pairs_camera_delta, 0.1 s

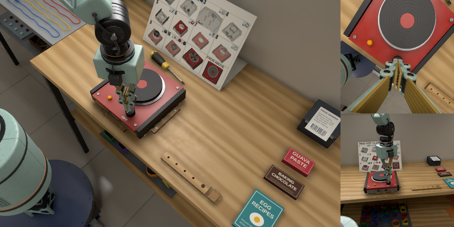R -138 -32 1013, 0 55 84, 98 17 -11, 0. Base. Camera 947, 0 -55 -84

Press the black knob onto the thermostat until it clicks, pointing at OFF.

position x=+0 y=-1 z=-1 rotation rx=-0.1 ry=-0.2 rz=+0.1 grip=+1 | base forward=+0 left=+0 turn_left=+0.0
